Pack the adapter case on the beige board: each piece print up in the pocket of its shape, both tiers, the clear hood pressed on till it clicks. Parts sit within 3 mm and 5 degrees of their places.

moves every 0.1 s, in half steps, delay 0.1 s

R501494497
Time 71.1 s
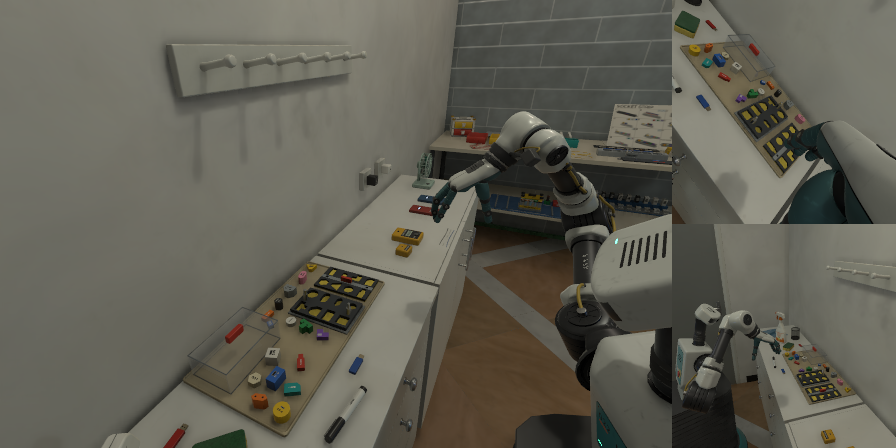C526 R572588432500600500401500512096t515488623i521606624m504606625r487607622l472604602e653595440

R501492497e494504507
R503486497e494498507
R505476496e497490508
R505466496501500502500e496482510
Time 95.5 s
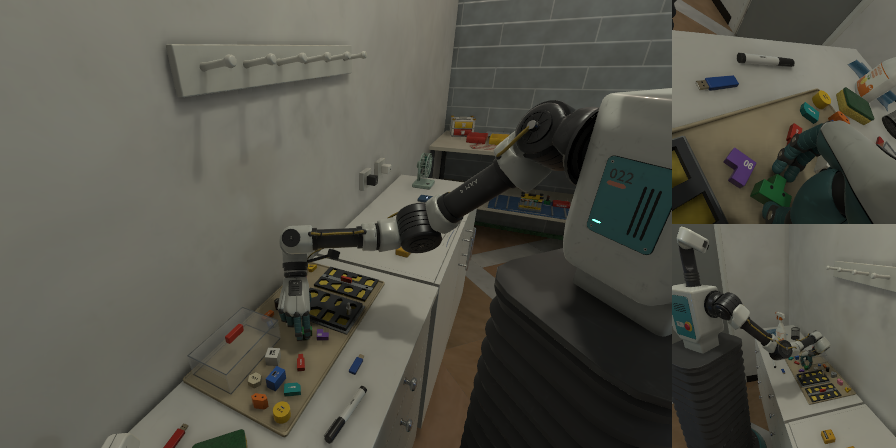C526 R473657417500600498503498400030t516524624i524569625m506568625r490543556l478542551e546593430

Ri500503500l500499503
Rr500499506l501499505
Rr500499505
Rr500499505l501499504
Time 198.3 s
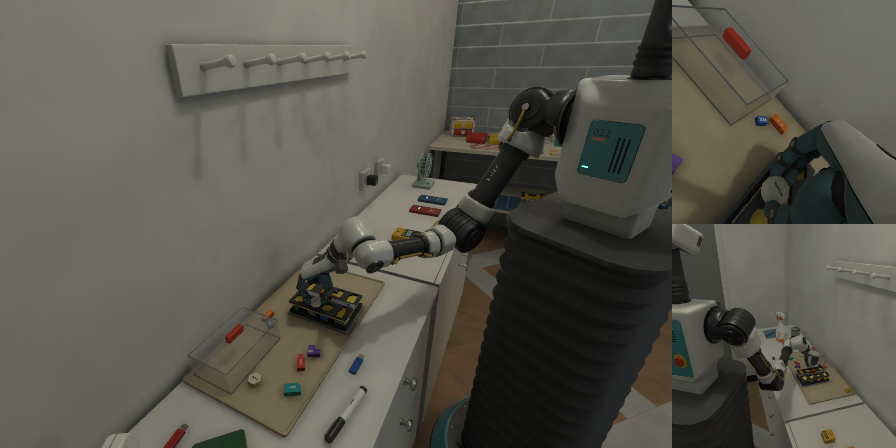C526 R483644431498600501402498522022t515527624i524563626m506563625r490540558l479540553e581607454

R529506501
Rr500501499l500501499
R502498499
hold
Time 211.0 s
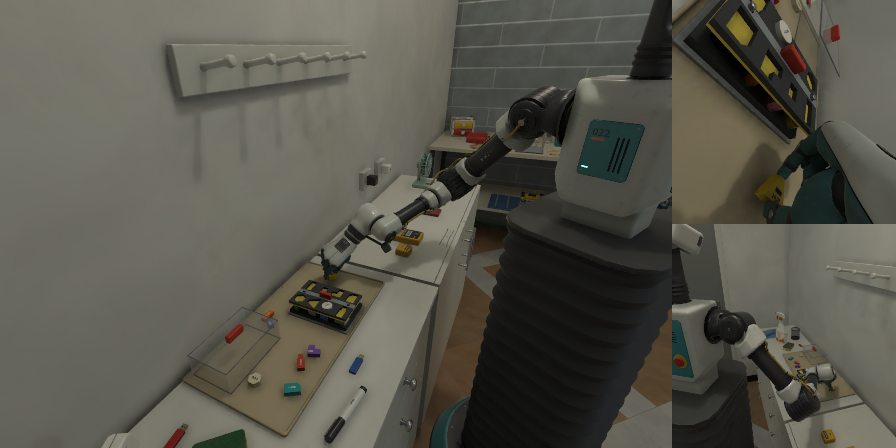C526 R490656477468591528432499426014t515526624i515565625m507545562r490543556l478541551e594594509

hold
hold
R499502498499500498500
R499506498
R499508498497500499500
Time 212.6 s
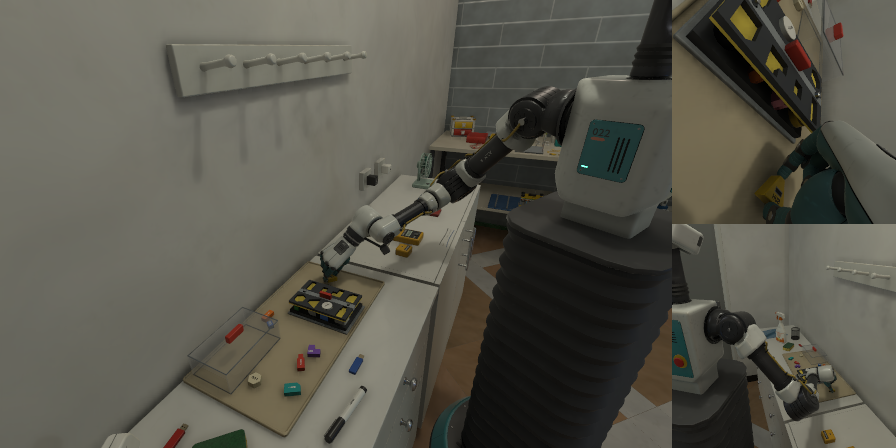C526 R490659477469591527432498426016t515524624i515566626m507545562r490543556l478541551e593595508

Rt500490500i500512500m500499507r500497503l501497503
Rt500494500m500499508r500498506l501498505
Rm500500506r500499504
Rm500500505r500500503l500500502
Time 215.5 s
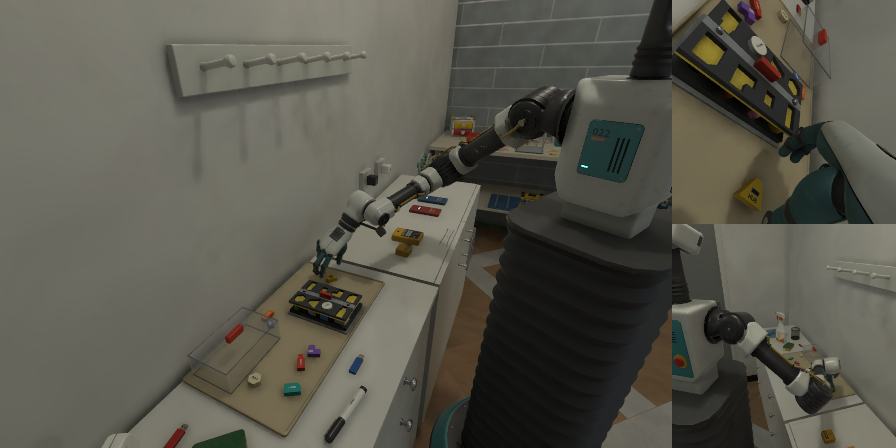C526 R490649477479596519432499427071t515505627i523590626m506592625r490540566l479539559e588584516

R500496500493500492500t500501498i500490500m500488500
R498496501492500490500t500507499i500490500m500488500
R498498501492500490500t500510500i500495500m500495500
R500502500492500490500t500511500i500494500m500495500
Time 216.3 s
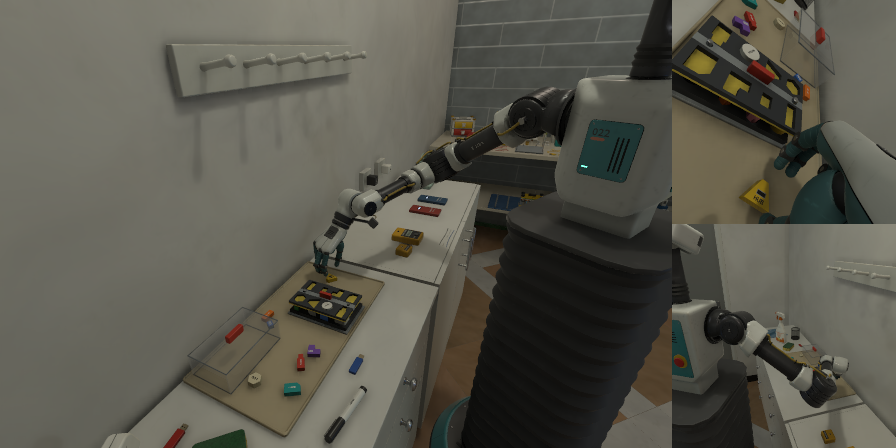C526 R490651478492599507432500427042t515515624i523572625m506572625r490540566l479539559e583581516

R500504500490500487500t500501500
R501502497492500490500t500505499i500497499m500498499r500500499
R501498497t500502500i500500499m501500500r500500499
Ri500501500m500501500
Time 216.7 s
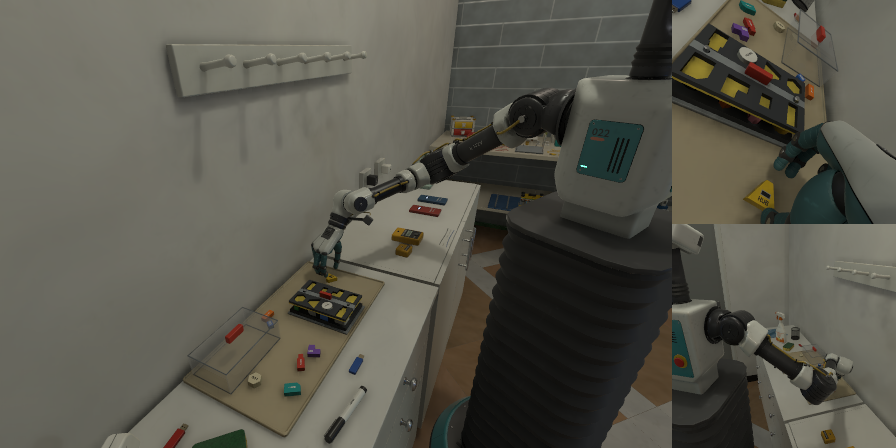C526 R489652477500600500432500426037t515520624i523571625m506572625r490540566l479539559e580581514

hold
hold
R502512499
R502528499
R501530497500498500500
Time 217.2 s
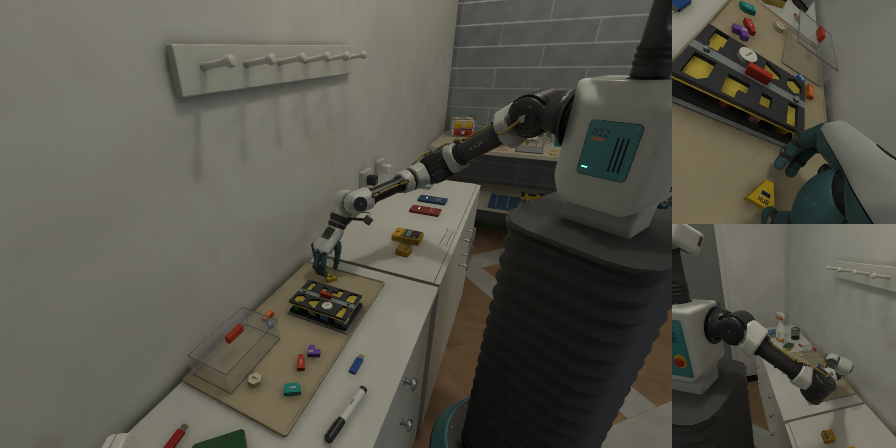C526 R489653478500600500432500427038t515520624i523573626m506573625r490540566l479539559e580582513

R501522497
R501510497
hold
R502498499
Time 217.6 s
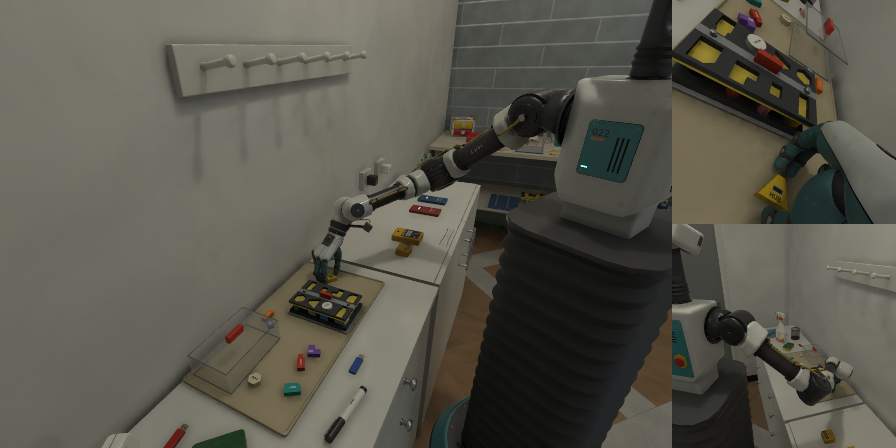C526 R489659478500600500433500426038t515520624i523573626m506573625r490540566l479539559e580586509

hold
hold
Rt500505500i500494500m500495500
hold
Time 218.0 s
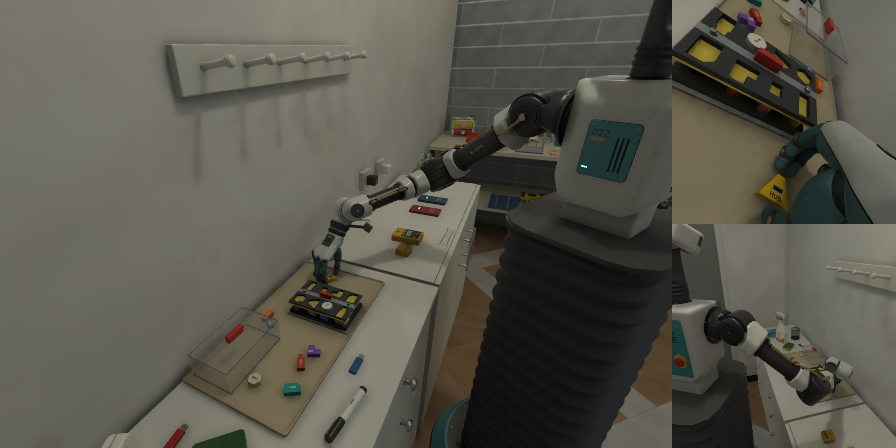C526 R489659478500600500433500426038t515520624i523573626m506573625r490540566l479539559e580586509

Rt500505500i500494500m500495500
Rt500504500i500494500m500495500
Rt500504500i500494500m500495500
Rt500499500i500499500m500495500
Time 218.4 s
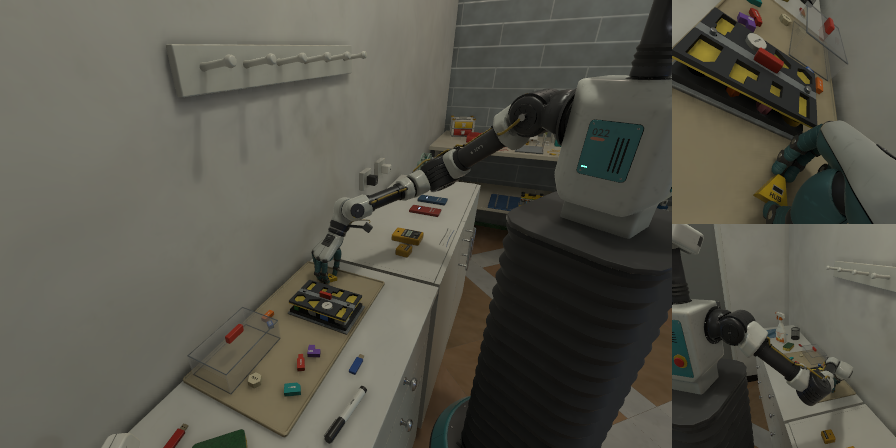C526 R489659478500600500433500426026t515526625i524566626m506566625r490540566l479539559e580586509

Ri500500499m500495500
Rt500506499i500495499m500499500
Rt501512497i499492498m500498498r500501498l500501499
Rt501513497i499492498m500497498r500500497l501500497
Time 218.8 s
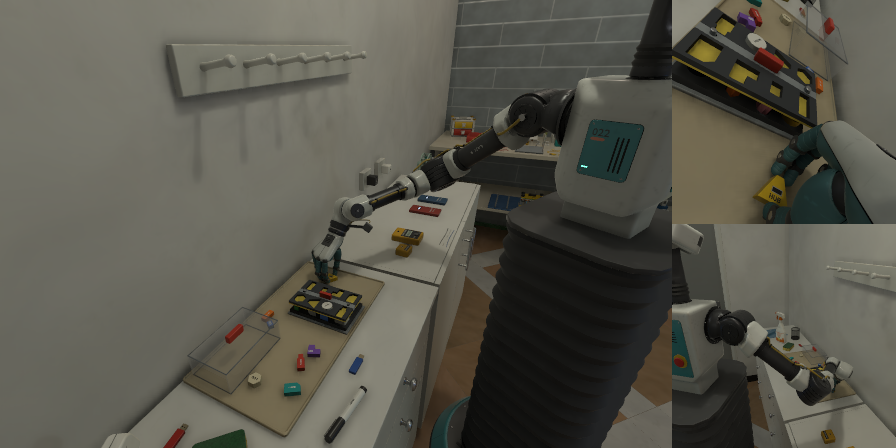C526 R489659478500600500433500426024t515525625i524565626m506563626r490540566l479539559e580586509

R500478496500504500500m500496498r500500497l501500497
R500448489500508500500i499491498r500500497l501500497
R498438479500516500500r500500497
R495454467500526500500i498491498r500500497l500500498
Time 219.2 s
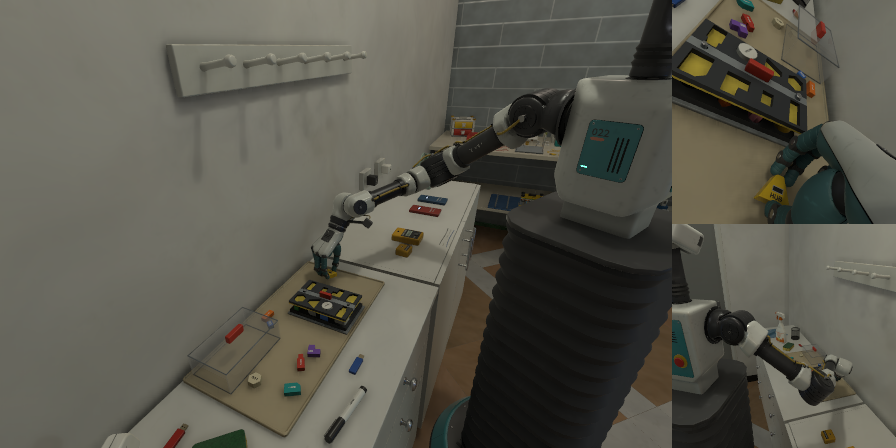C526 R489652477500600500430500429021t514527624i525565626m506561624r490540562l479539556e580583512

R492472460500534500500
R489480457500538500500t503512497m500498499r500501497l500500498
R489484457501538502500i498490497l500501498
R489484457501538502500t503510498i498491497m500499500
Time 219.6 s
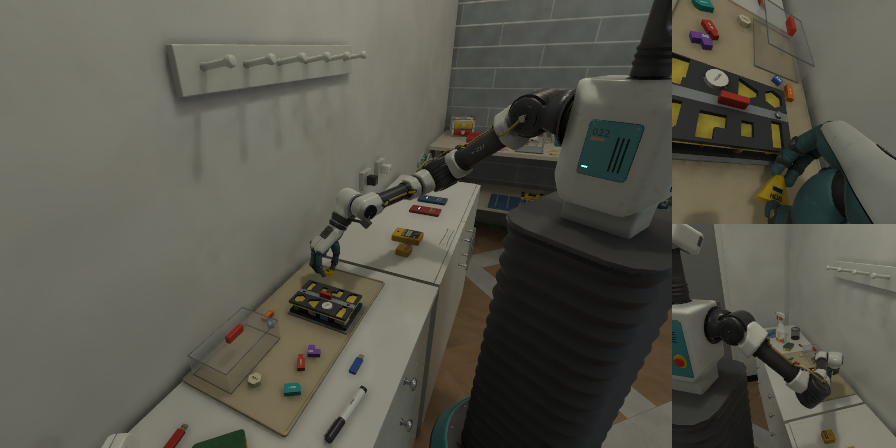C526 R487647469500600500415500448021t514527624i524565626m506561624r490541558l479539553e582586510

R490484459501538502500r499501498l500501499
R490482459500538500500l500501499
R492484458500538500500r500501499
R489482457501538502500
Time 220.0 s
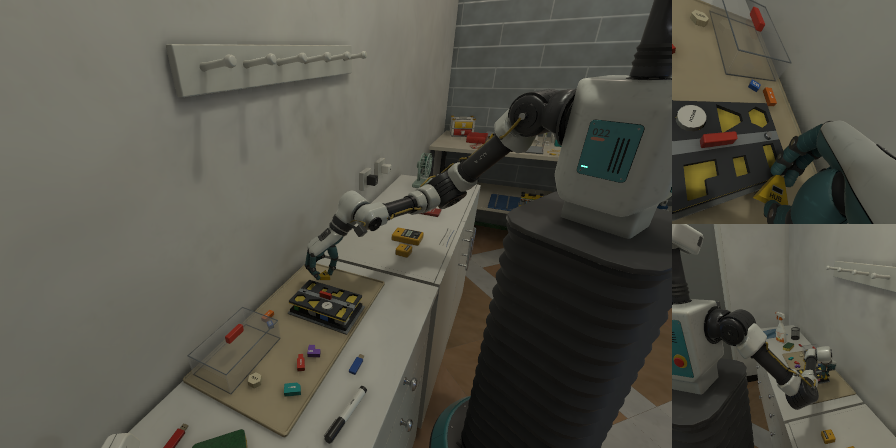C526 R485644461499600500404500473022t515527624i524565626m506561624r490542557l478541552e583596499

R490484459501538502500t502511497i499490497r500502499l500501499
R490484459501538502500
R492484458500538500500
R492484458500538500500
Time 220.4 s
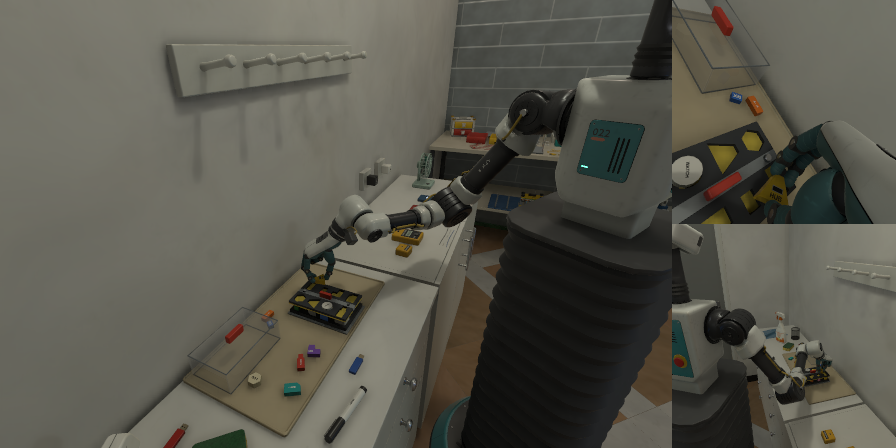C526 R482641452499600500400499501021t515527624i525565626m506561625r490543556l478542551e582603484

R490484459501536502500t502512497
R490484459503536501500i498490497
R490484461502538499500t503513497m500498499
R492486460500538500500i497489497
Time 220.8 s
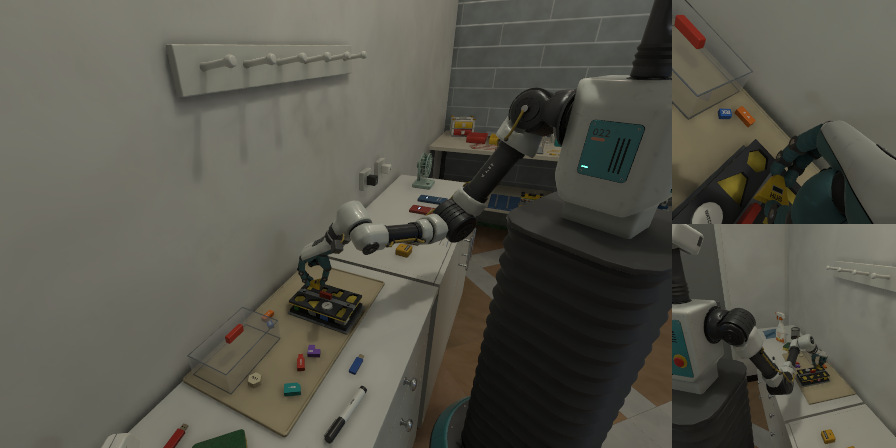C526 R480638444498600501404498528021t515527624i525565626m506561625r490543556l478542551e580606466

R494506464501532502500
R497540476501522502500
R499548487500510500500
R500526496500504500500t502511498i499489497m500499500
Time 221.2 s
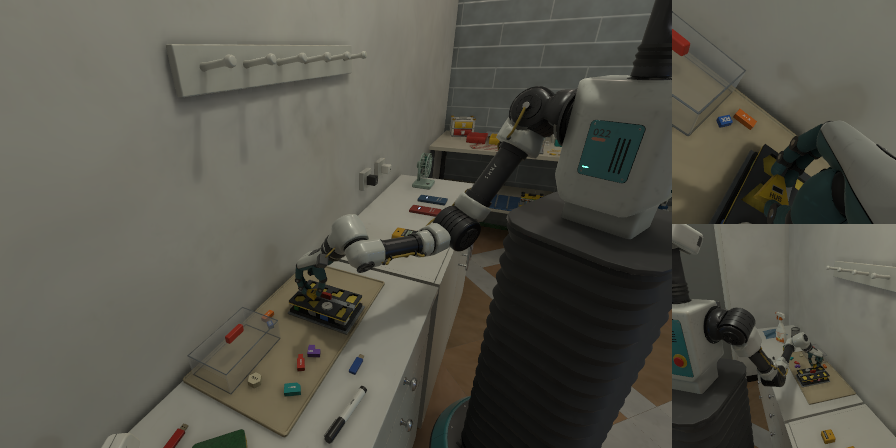C526 R478643437498600501411498546021t515527624i524565626m506561624r490543556l478542551e577605452

R502504499t502510498i499490497m500500501
hold
Ri498490497
hold
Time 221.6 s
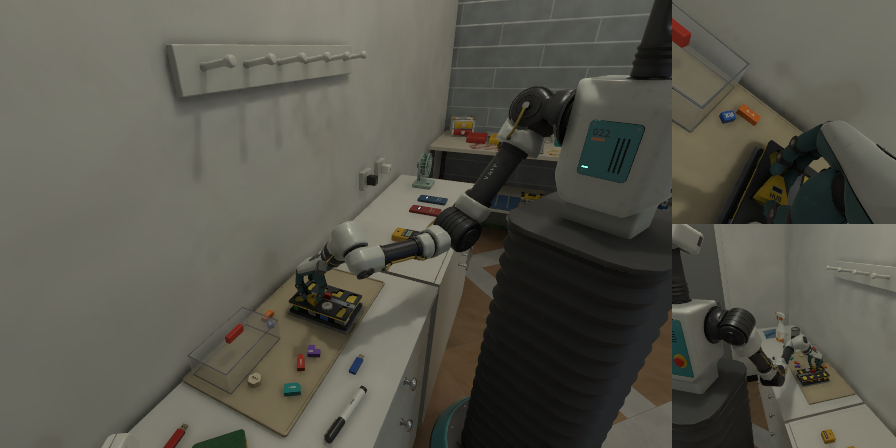C526 R478645437498600501412498547022t515527624i524565626m506562625r490543556l478542551e577605451

hold
R503496501t503512497i498489497m500499499
hold
hold
hold
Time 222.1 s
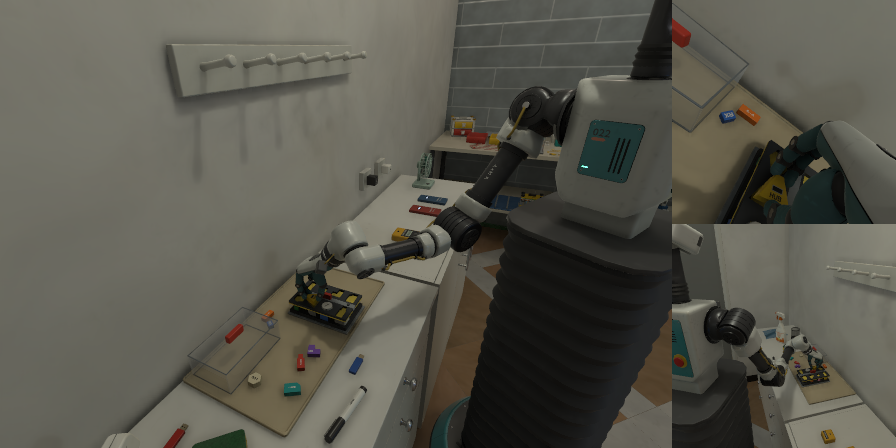C526 R478645437498600501412498547021t515527624i524565626m506561625r490543556l478542551e577605451

R503498501498510501500t502513497i498488496
R503498503498518501500
R503500501
R502502499
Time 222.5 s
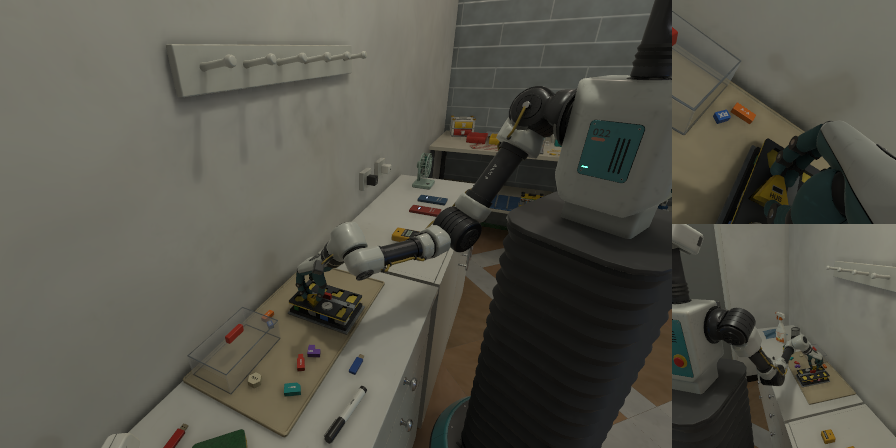C526 R478646438498600500416498554021t515527624i524565626m506561625r490543556l478542551e577605451

R504508498500502500500t503514497
R504512498
Ri497488496
R502500499t503515496i497487496
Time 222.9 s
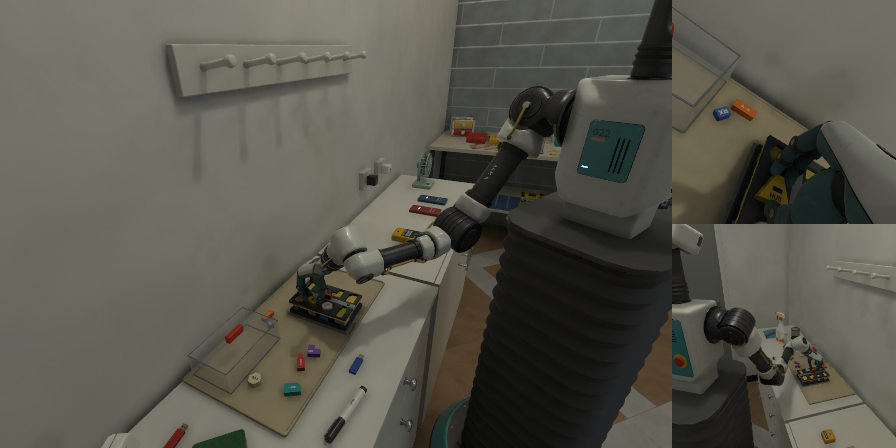C526 R478648438498600500416498555021t515527624i524565626m506561625r490543556l478542551e577605450

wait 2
Rt503511497i499490497
Rt501504499i500497499
Rt500499500i500501500m500501500
Rt500497500i499503500m500504500
Rt500495500i499505500m500506500
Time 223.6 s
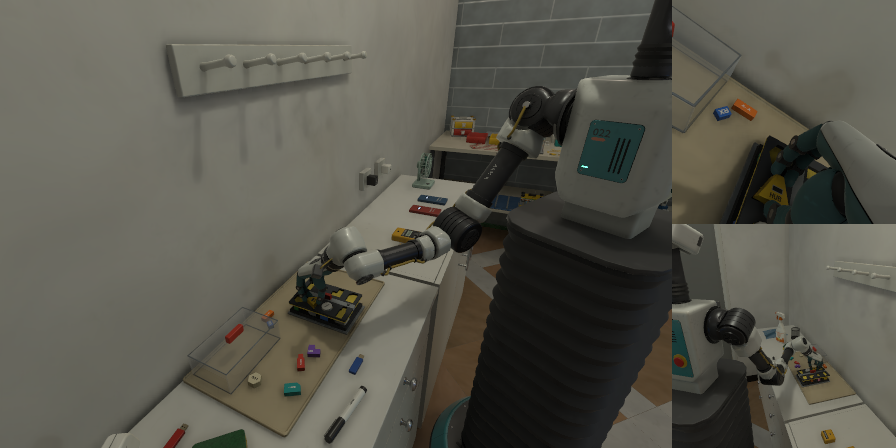C526 R478648438498600500416498555023t515526624i524566626m506562625r490543556l478542551e577605450

Rt500492500i499509499m500511500r500498504l500498504
Rt500494500i500506500l500499503
Rm500505501r500498507l501498505
Ri501500500r500499504l501499503
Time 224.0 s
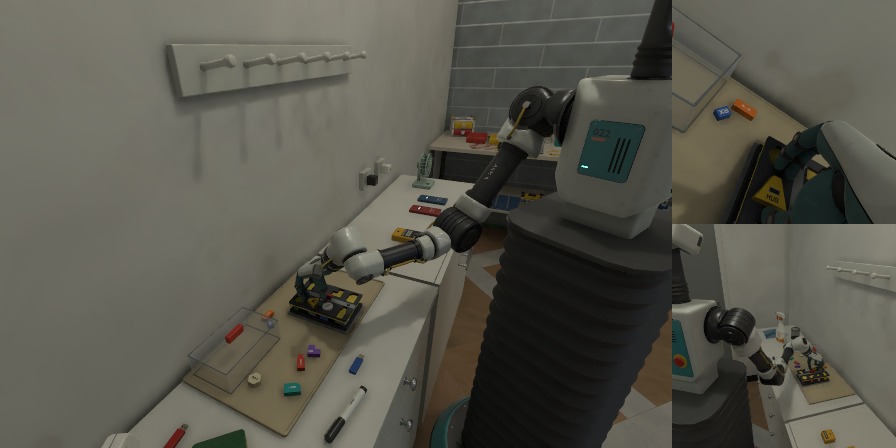C526 R478648438498600500416498555039t515520624i523574625m506572625r490542559l478540553e577605450

Rr500500504
R504492498r500500502l500500502
R504472498m501501500r500500502
R504454498r500500502l500500502
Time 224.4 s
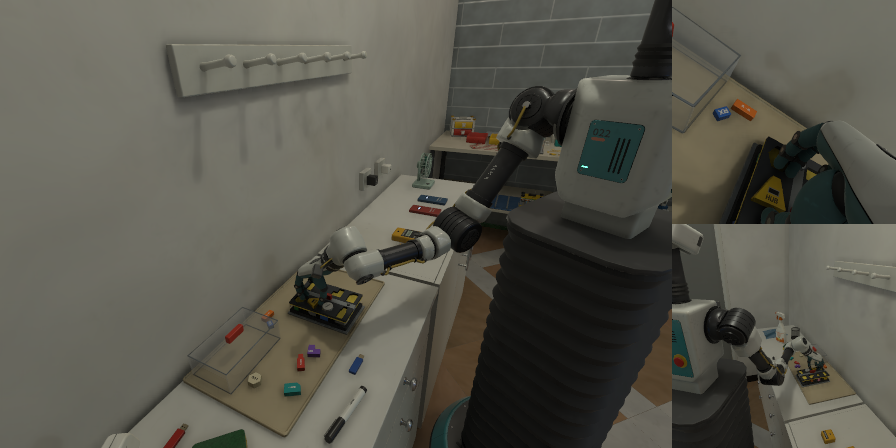C526 R478648438498600500416498555040t515519624i524574625m506573626r490541564l478539557e577605450

R502460499t500501500
Rl501500501
Rr500499501l501500501
hold
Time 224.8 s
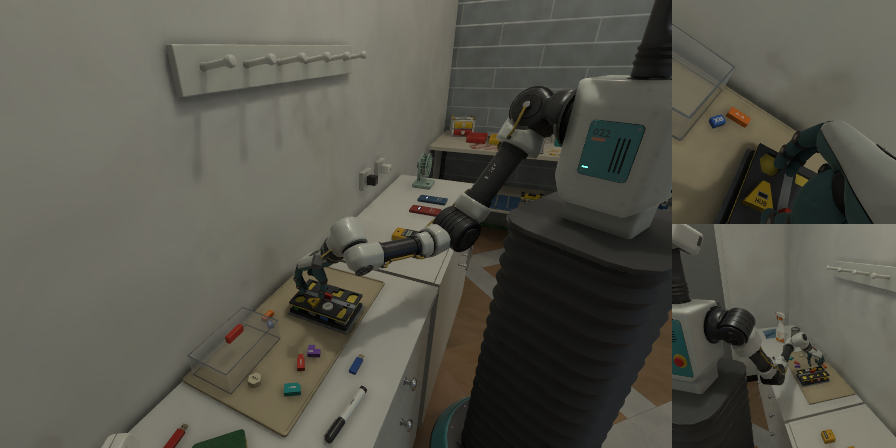C526 R478642438498600500416498555040t515519624i524574625m507574625r490541566l479539559e576604450

hold
B501502499
B505506495
R504496498 B510513489
B515520484
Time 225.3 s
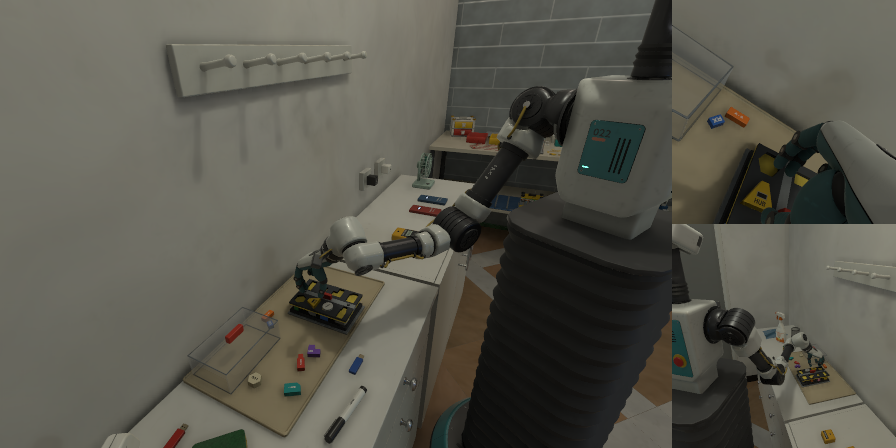C526 R478642438498600500417498556040t515519624i524574625m507574625r490540567l479539559e576604449

B520527479
B525533474
B529539470
B532543466
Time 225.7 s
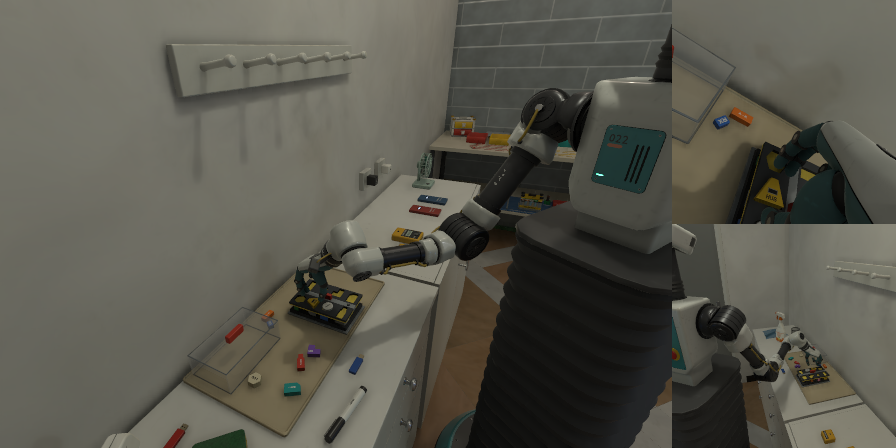C526 R479642433498600500421498561040t515519624i524574625m507574625r490540567l479539559e577605439

B536547462
B539550459
B541553458
B542554457
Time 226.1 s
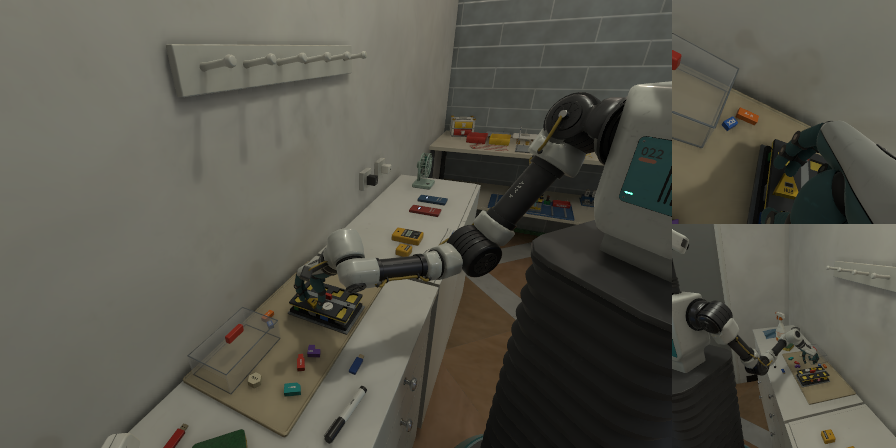C526 R479642426498600501429498570040t515519624i524574625m507574625r490540567l479539559e577605422

B543555456
B542554456
B541553457
B540551459
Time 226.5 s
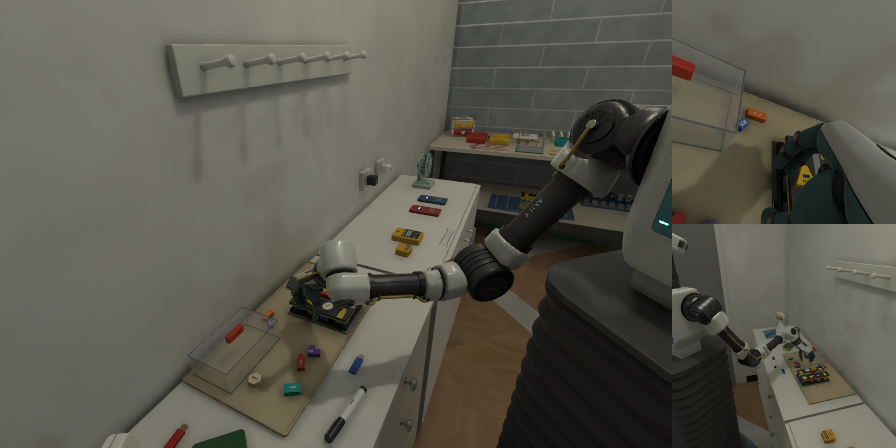C526 R477642418499600501439498579040t515519624i524574625m507574625r490540567l479539559e574605401

B538549461
B534545464
B531541467
B528536471
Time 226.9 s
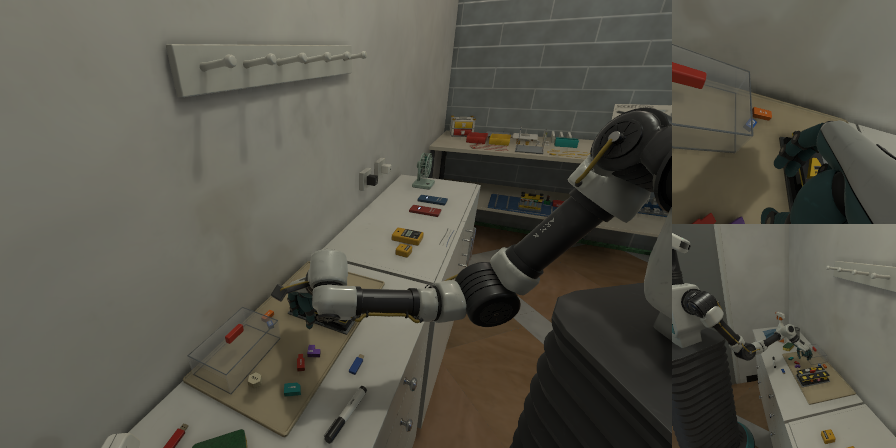C526 R474642411499600501448498586040t515519624i524574625m507574625r490540567l479539559e569604382

B523531475
B518525480
B513518486
B509511491
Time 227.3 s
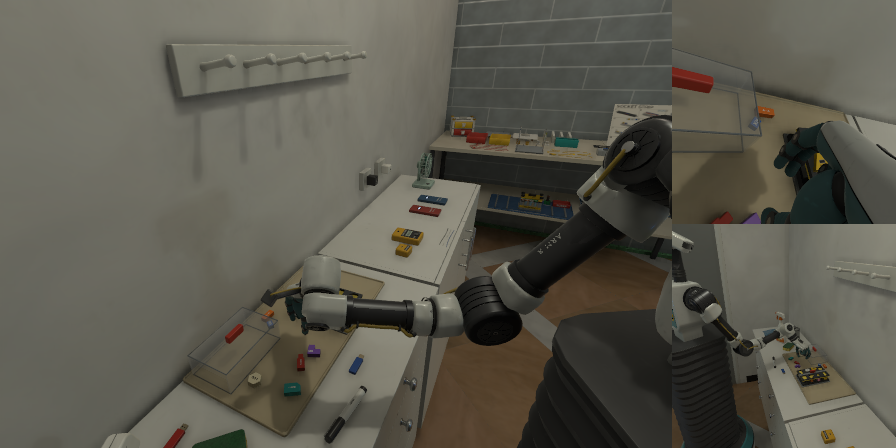C526 R473642407499600501455498589040t515519624i524574625m507574625r490540567l479539559e565605371

hold
hold
hold
hold
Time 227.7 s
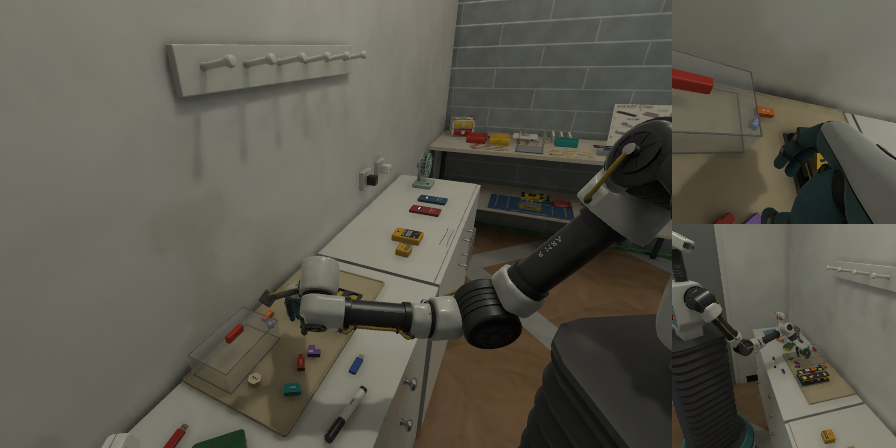C526 R473642407499600501456498590040t515519624i524574625m507574625r490540567l479539559e564605369

hold
hold
hold
hold
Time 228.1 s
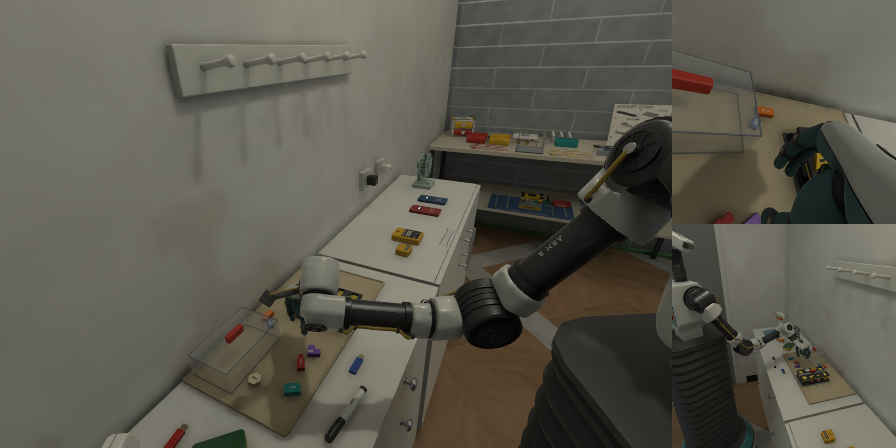C526 R473642407499600501456498590040t515519624i524574625m507574625r490540567l479539559e563605368

hold
R511500495500516500500
R520506490500534500500
R524520486499546498500
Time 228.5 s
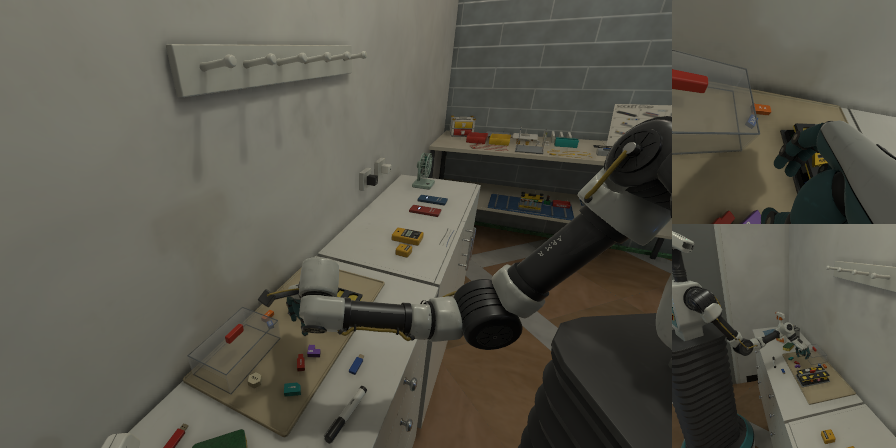C526 R474643407499600501462499593040t515519624i524574625m507574625r490540567l479539559e563605368

R528534484497552499500
R531540485497554499500
R529538486499550498500
R519522492500532500500
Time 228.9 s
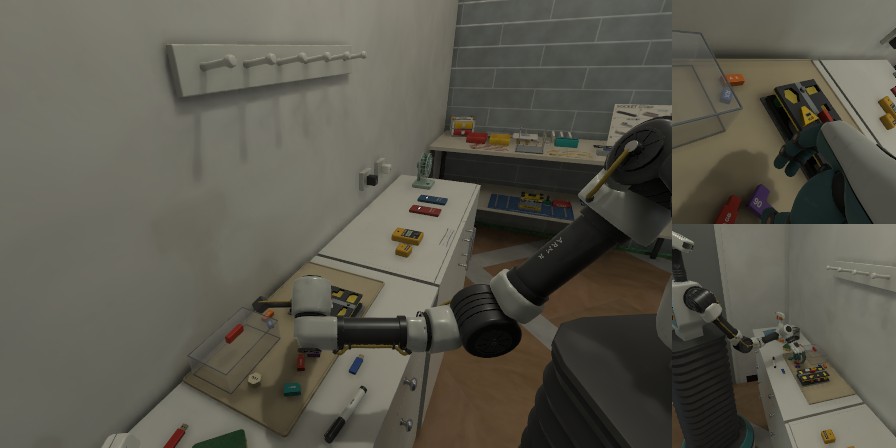C526 R479650404500600500499500600040t515519624i524574625m507574625r490540567l479539559e560604363

R507506495500512500500
R502496499500502500500
hold
hold
R503512497
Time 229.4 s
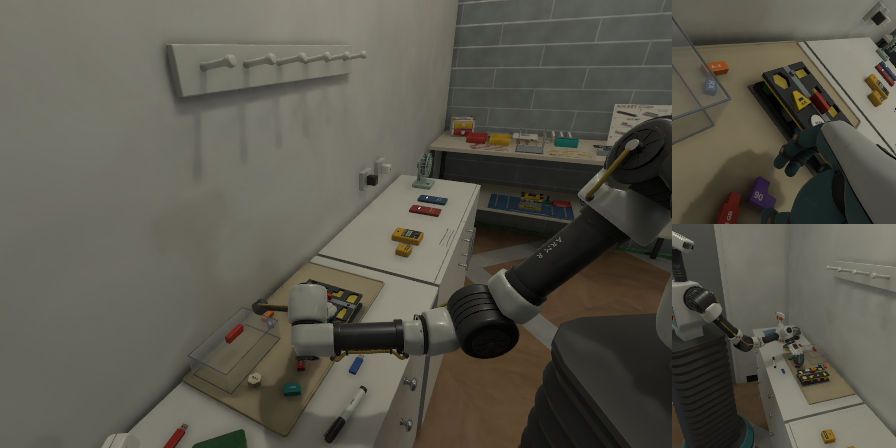C526 R481652403500600500509500600040t515519624i524574625m507574625r490540567l479539559e558603362

R503528497
R503530497
R501520497
R502508499
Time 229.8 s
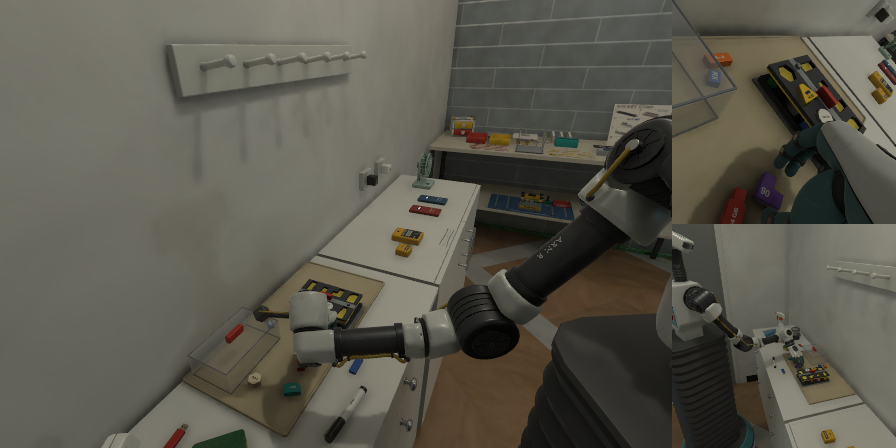C526 R481657403500600500508500600040t515519624i524574625m507574625r490540567l479539559e558603361

R502500499
hold
hold
Rt500505500i500495500m499495500
hold
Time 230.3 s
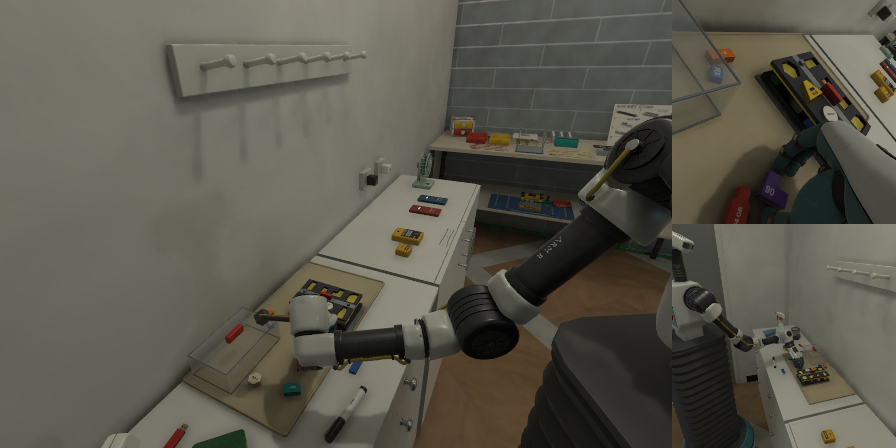C526 R481659403500600500508500600039t515519624i524574625m507574625r490540567l479539559e558602361

Ri500494500m500495500
Rt500504500i500494500m500495500
Rt500504500i500494500m500495500
Rt500504500i500494500m500495500
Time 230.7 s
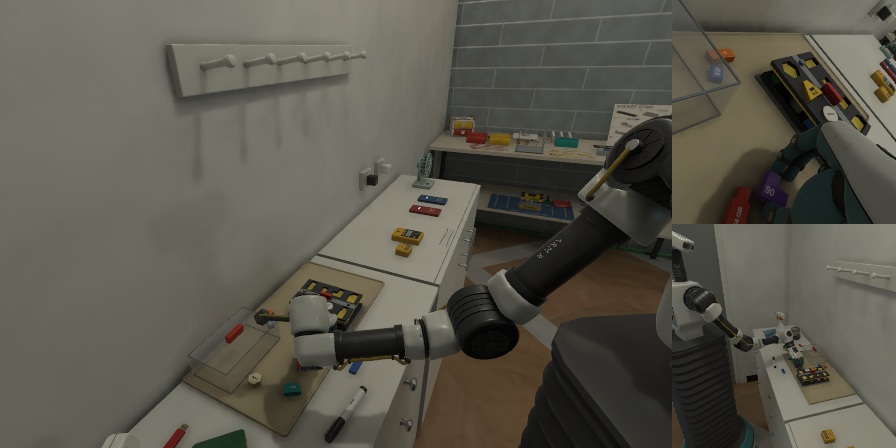C526 R481659403500600500508500600027t515525624i524567626m506567626r490540567l479539559e558602361

Rt500499500i499500500m500495500
Rm500495500
Rm500494500
Rm500494500
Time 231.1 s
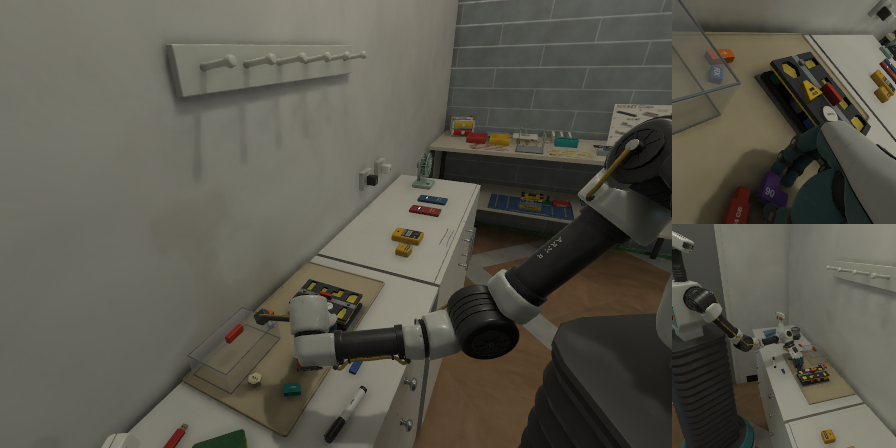C526 R481659403500600500508500600025t515524625i524566626m506560626r490540567l479539559e558602361

Rm500494500
Rm500494500
Rt501503499i500497499m500499499
Rt501509499i500495499m500498498r500500498l500500499
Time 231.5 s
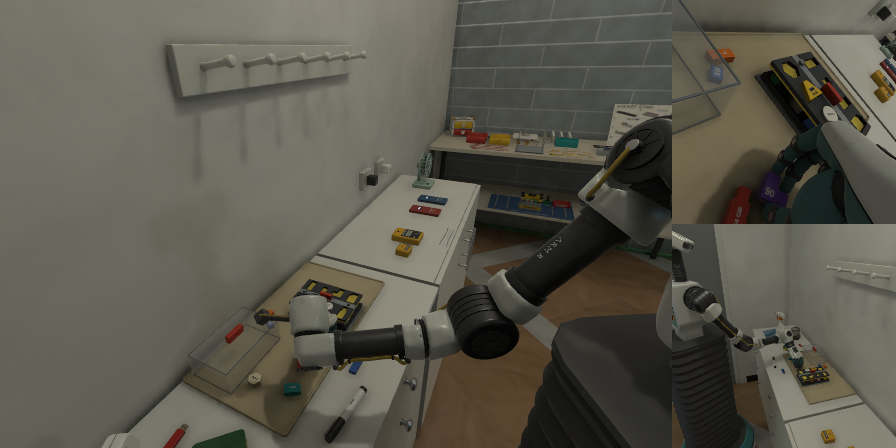C526 R481659403500600500508500600021t515524625i523566626m506553626r490540567l479539559e558602361

Rt501514497i500493498m500496497r500500497l500500497
Rt501516496i499492498m499494497r500500497
R503480501500498500500r500500497l501500497
R504450505500494500500i498491498m499493497r500500497
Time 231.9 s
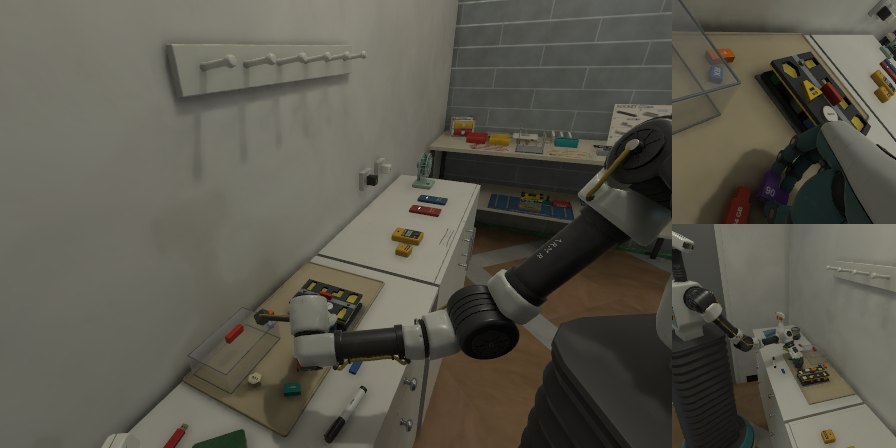C526 R481659403500600500508500600018t514527624i524565626m506554625r490540563l479539557e558602361

R510436524500482500500r500500497l501501498
R520446548500462500500i499490497r500500497l500500498
R528460569500448500500
R528470575501442502500m500494497r500501497l500500498
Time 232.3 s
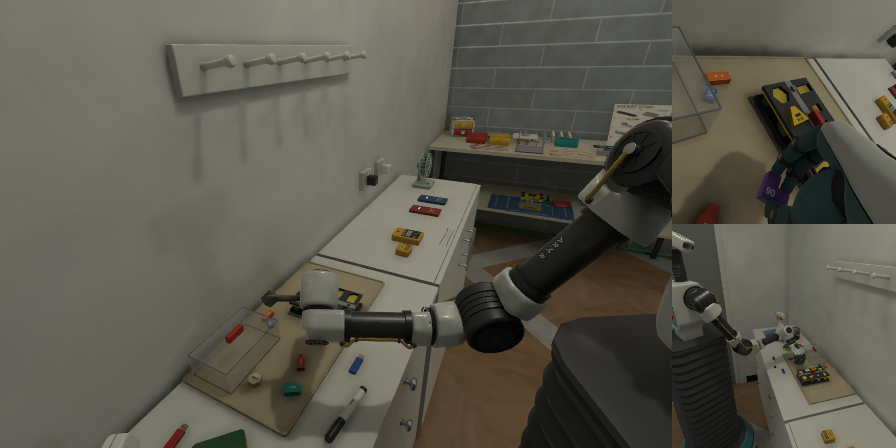C526 R483648410500600500489500599018t514526624i524565626m506553625r490540560l479540554e563605367

R526474576501440502500
R528476573503440501500
R528476573503442501500r499501499l500501499
R528476573500442500500
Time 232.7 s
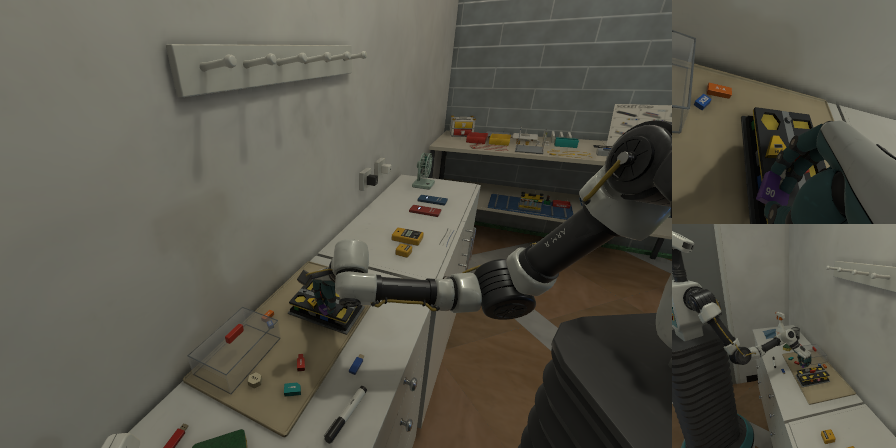C526 R489644427499600501449499586018t514526624i524564625m506553625r491541558l479540552e579606386

R528476573500442500500
R528476573501444502500r500501499l500501499
R524494564501450502500
R516522545498464501500
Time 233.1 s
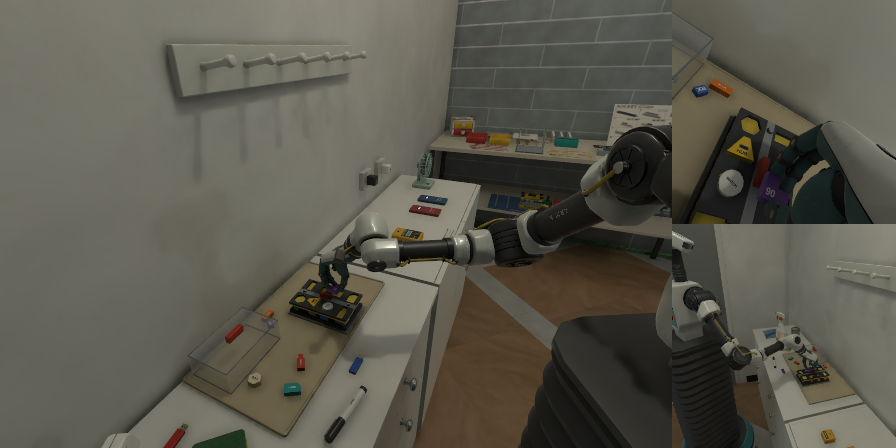C526 R494640442499600501418498558018t514526624i524564625m506553625r490542557l478541551e594593410

R510534524498480501500
R503520507
hold
hold
